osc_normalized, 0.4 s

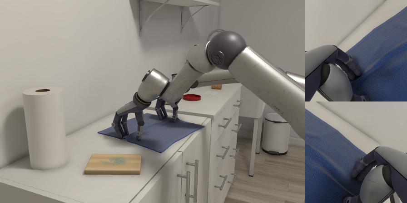R 744 70 18, 2 0 -100, 98 17 2, 46, tips 16 15 137, 25 76 138, 5 78 137, -14 74 134. L 696 310 18, 2 0 -100, -98 -19 -2, 46, tips 16 -15 136, 25 -77 138, 6 -78 137, -14 -76 134. Camera -118 957 422, 71 -66 -26, -68 -73 0

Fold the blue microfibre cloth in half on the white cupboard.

[0.000, 0.000, 0.000, 0.000, 0.000, 0.000, 0.44, 0.002, 0.027, 0.000, -0.010, -0.042, 0.001, 0.000, -0.037, 0.001, 0.004, -0.048, 0.000, 0.000, 0.000, 0.000, 0.000, 0.000, 0.000, 0.27, 0.000, 0.000, 0.000, -0.006, 0.033, 0.001, 0.000, 0.031, 0.006, 0.003, 0.039, 0.000]
